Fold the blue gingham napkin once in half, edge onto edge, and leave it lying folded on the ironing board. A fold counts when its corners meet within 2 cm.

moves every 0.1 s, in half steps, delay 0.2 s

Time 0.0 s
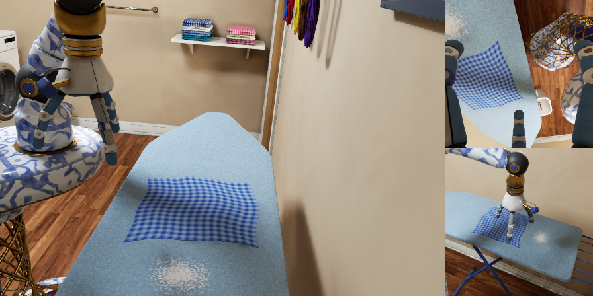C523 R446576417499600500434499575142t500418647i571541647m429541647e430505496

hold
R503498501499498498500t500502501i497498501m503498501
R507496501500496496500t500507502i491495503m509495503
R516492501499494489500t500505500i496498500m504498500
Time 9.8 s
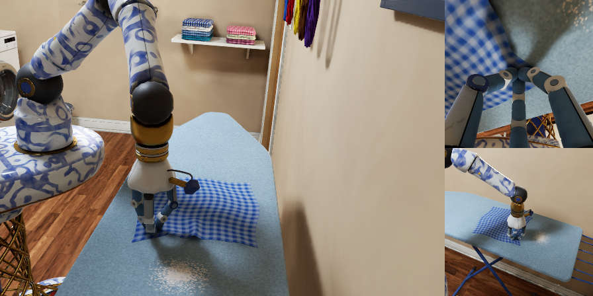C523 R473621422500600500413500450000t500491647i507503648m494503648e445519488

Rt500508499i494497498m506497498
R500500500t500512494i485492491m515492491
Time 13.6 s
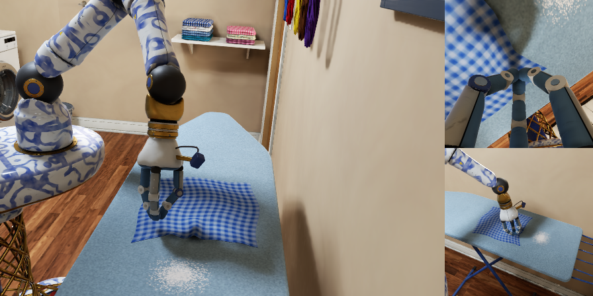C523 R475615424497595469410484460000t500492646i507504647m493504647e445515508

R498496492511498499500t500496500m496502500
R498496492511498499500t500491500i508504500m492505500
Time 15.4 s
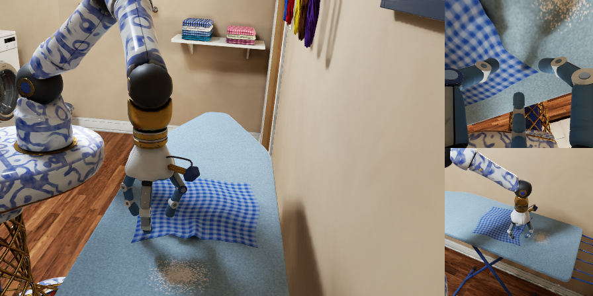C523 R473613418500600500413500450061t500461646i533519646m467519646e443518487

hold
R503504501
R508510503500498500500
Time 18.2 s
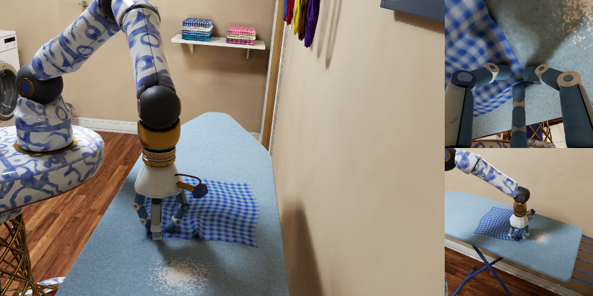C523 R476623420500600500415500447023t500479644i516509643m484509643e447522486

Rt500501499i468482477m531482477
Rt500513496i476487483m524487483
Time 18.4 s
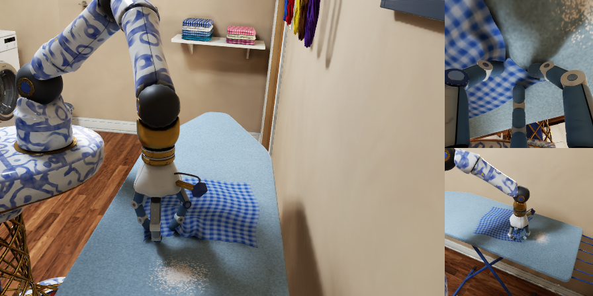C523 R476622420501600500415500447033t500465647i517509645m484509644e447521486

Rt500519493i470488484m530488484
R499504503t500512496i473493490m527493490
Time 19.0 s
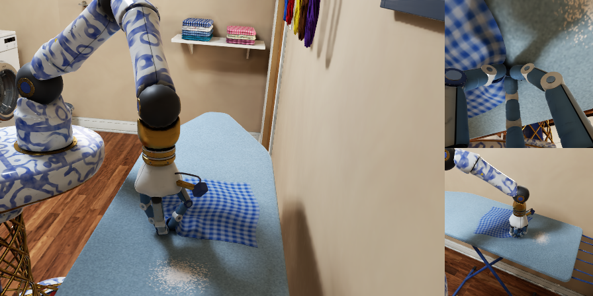C523 R476622421501600500415500447017t500473643i507492644m493491644e447521486

R501506502t500507503i512518501m489517501
R501506502t500509502i511518501m490518501
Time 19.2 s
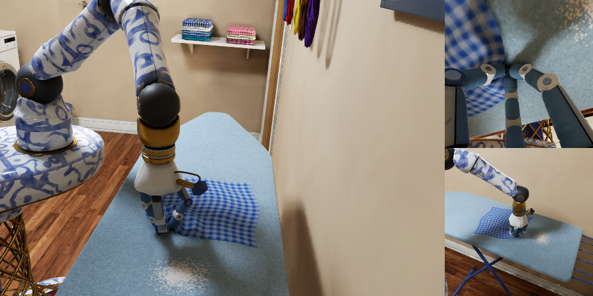C523 R476622421501600500415500447019t500471644i506491645m492491646e447521487

Rt500508501i511514502m490515501
R498504501t500501500i499502500m502503500
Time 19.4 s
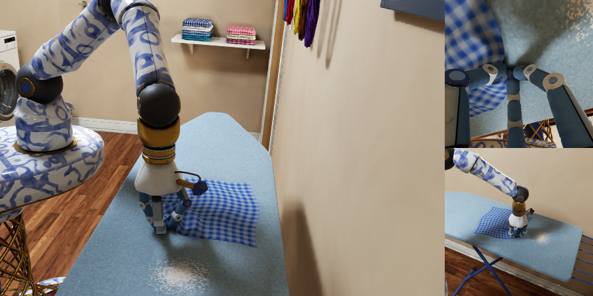C523 R476622421501600500415500447013t500474646i508499645m491499645e447521487

R496506502t500505497i488493496m513493496
R497506504t500511493i478486489m523486489
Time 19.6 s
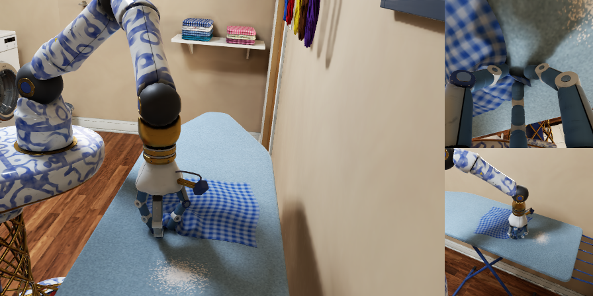C523 R477622422501600500415501447024t500477647i516510646m484509646e446521487

Rt500521489i471483480m529482480
Rt500521488i473484477m527484477
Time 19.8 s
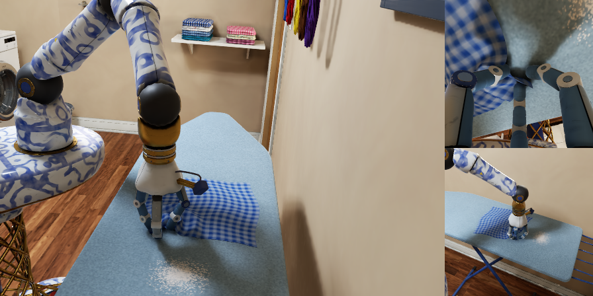C523 R476622422501600500415501447020t500478646i513509645m487509646e446521487

R499500503
R500498504m527486477
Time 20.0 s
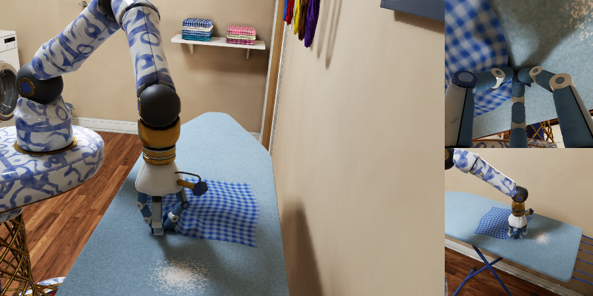C523 R476623422500600500415500447005t500484643i507503643m493502643e447521487

Ri472486477
R501498502i473490479
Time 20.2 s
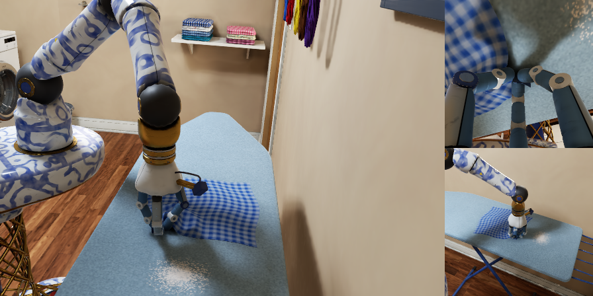C523 R476622422500600500415500447004t500485642i508502643m494502643e447521487

hold
R499498503t500514493
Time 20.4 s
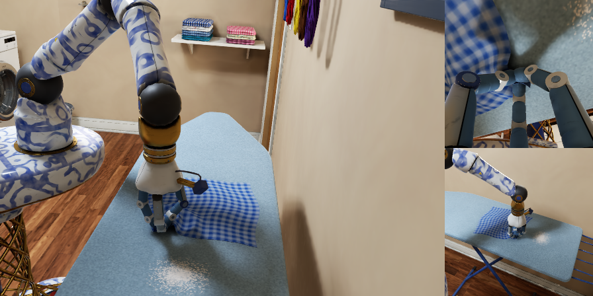C523 R476622423500600500415500447000t500490640i506496641m497503642e446520488

Rt500514492m522484479
Rt500514492i471492478
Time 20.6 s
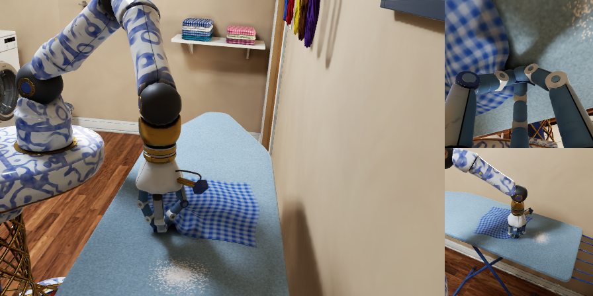C523 R476622423500600500415500447000t500489640i507496642m499504641e446520488

Rt500514492i470492477m522484479
hold
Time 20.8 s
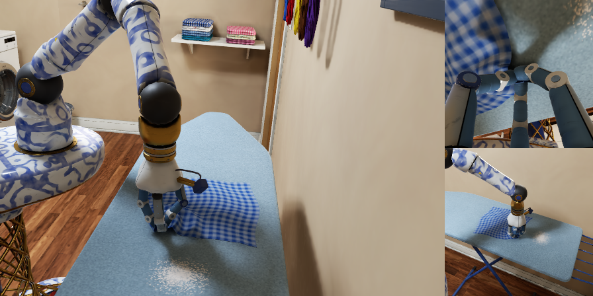C523 R476622423500600500415500447000t500490640i508496642m500504641e446520488

hold
Rt500514492
R500500500
R499496503
R500492504498500501500i469491476
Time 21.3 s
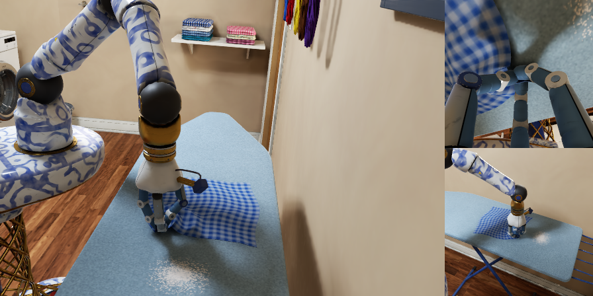C523 R476622423500600500415500447000t500491640i509496643m500504642e446520488

R502488508492502502500t500514492m522483478
R503486512485504501500
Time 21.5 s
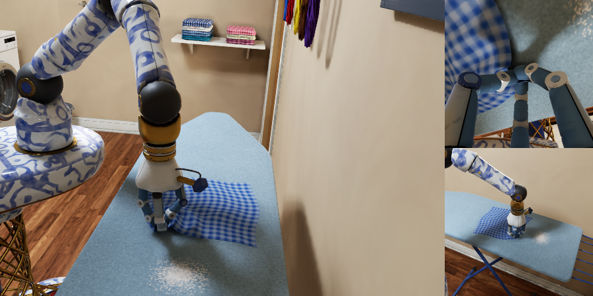C523 R476621423500600500415500447000t500491640i509496643m501504642e446520488

R504484514478506500500
R506486513471508500500i468491476
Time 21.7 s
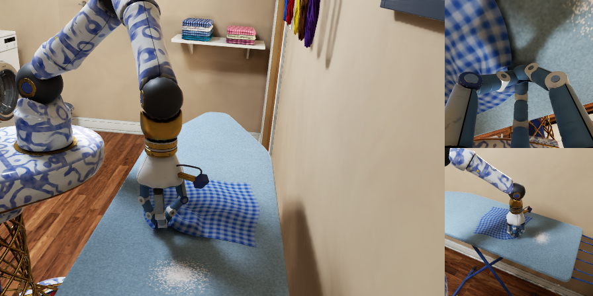C523 R476620424500600496414497448000t500491641i509496643m501504642e446519491

R505490511467508500500t500515491
R506490508470506501500
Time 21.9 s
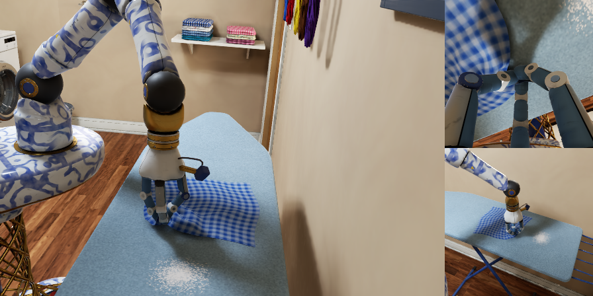C523 R477618425500599486413493451000t500491641i509496643m501504642e445517496

R505490506478506500500i468491475
R503494505487504500500
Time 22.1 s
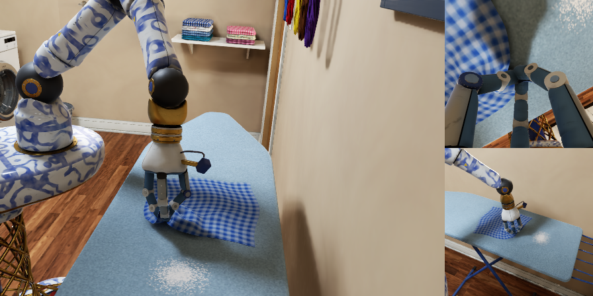C523 R477617426499597474412487455000t500491641i509495643m501504642e445516503

hold
R500500500498500501500
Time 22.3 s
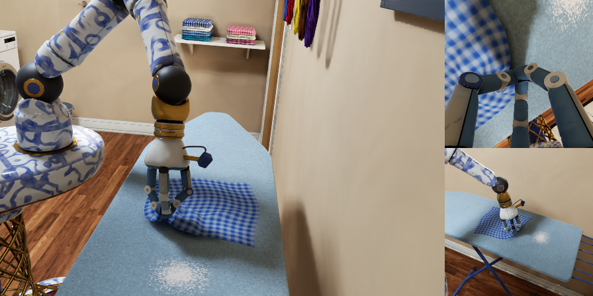C523 R478616426499595468411484457000t500491641i509495643m501504642e446516509

hold
hold
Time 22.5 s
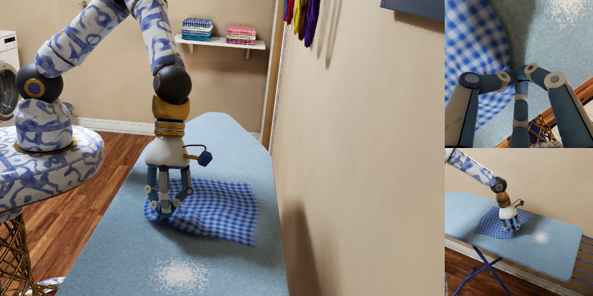C523 R478616426498594466411483458000t500491641i509495643m501504642e446516510

R503498501496502500500
R504498503492504502500
R503498507484506503500
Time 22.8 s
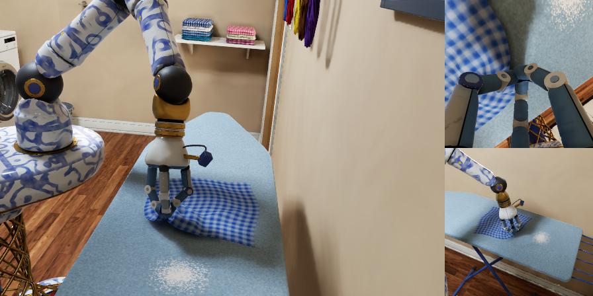C523 R478616426498594466411483458000t500491641i509495643m501504642e446516510

R507496510478508504500
R508494512471510505500
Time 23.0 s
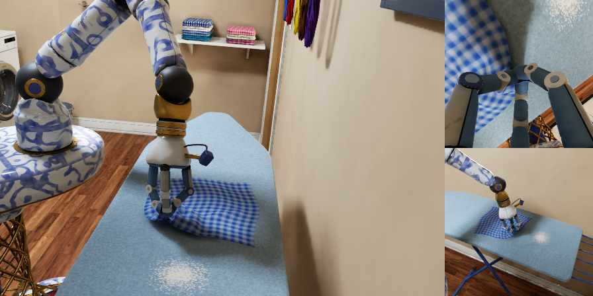C523 R478616427497593463411481459000t500491641i509495643m501504642e447517512

R510494513468510506500m522483478
R510492513465510506500
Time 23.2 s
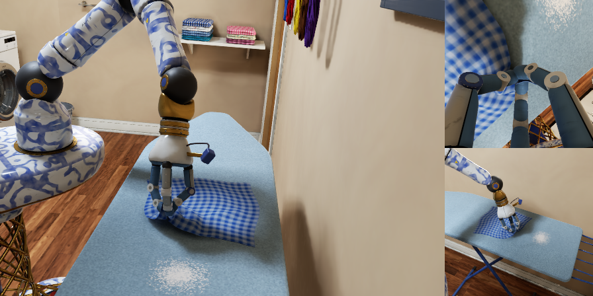C523 R479615427495590456410477464000t500491641i509495643m501503642e449520519

R510492513462512505500
R511494515462510505500
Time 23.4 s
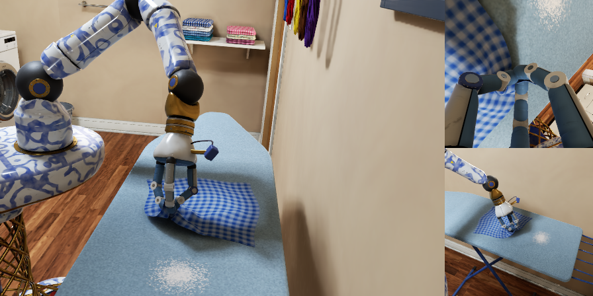C523 R480614428491584446409471470000t500491641i509495643m501503642e452526527

R515494517463510506500
R515496522466510507500
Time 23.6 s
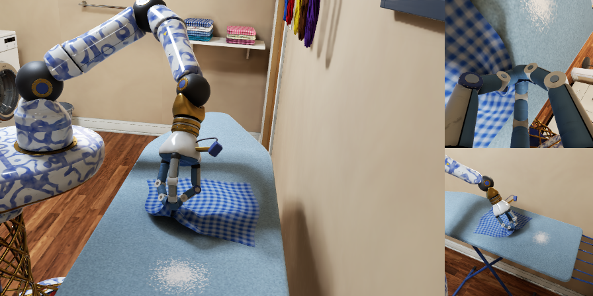C523 R481613429487575435409466479000t500491641i509495643m502503642e455534537

R516498525466508507500
R516500530464508508500
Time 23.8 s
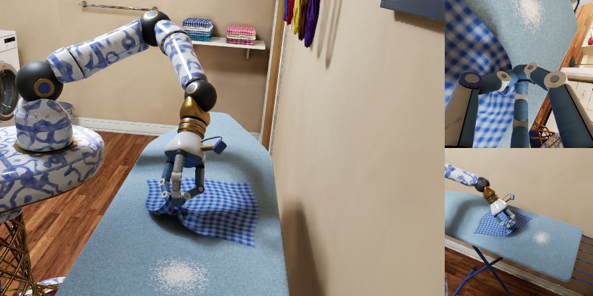C523 R482612431483565426409461487000t500491641i509495643m502503642e457545545

R520500533464508508500
R521504534470508507500
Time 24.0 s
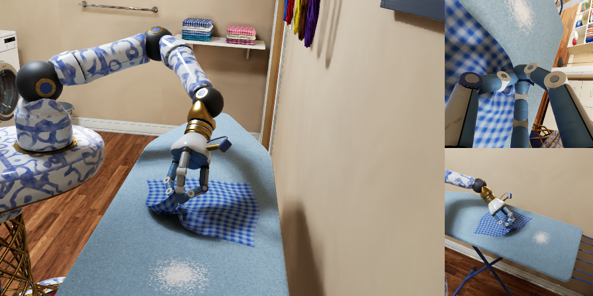C523 R484611433479555419410458495000t500491641i509495643m502503642e457557552

R521508539477506507500
R522510543483504506500
